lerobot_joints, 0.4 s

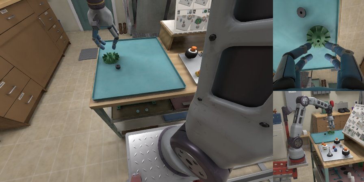R joints -29 15 97 -5 62 -51, 794 247 78, 12 -2 -99, 13 99 -1, 36, tips 18 -26 147, 18 26 147, -18 26 147, -18 -26 147. Torso joints 156. Base. Camera 318 179 317, 57 -9 -81, -16 -99 0
{"j1.pos": -29.4, "j2.pos": 15.5, "j3.pos": 96.9, "j4.pos": -4.9, "j5.pos": 62.4, "j6.pos": -51.1, "grip.pos": 29, "thumb_x.pos": 18.4, "thumb_y.pos": -26.1, "thumb_z.pos": 146.7, "index_x.pos": 18.4, "index_y.pos": 25.8, "index_z.pos": 146.8, "middle_x.pos": -18.4, "middle_y.pos": 25.7, "middle_z.pos": 146.6, "ring_x.pos": -18.4, "ring_y.pos": -25.7, "ring_z.pos": 146.7, "t1.pos": 156.1, "forward.pos": 0.0, "left.pos": 0.0, "turn_left.pos": 0.0}

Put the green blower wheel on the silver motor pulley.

{"j1.pos": -29.3, "j2.pos": 16.6, "j3.pos": 98.5, "j4.pos": -5.6, "j5.pos": 60.3, "j6.pos": -45.0, "grip.pos": 23, "thumb_x.pos": 18.4, "thumb_y.pos": -21.6, "thumb_z.pos": 145.7, "index_x.pos": 18.4, "index_y.pos": 19.8, "index_z.pos": 145.3, "middle_x.pos": -18.4, "middle_y.pos": 20.2, "middle_z.pos": 145.1, "ring_x.pos": -18.4, "ring_y.pos": -19.7, "ring_z.pos": 145.2, "t1.pos": 156.1, "forward.pos": 0.0, "left.pos": 0.0, "turn_left.pos": 0.0}
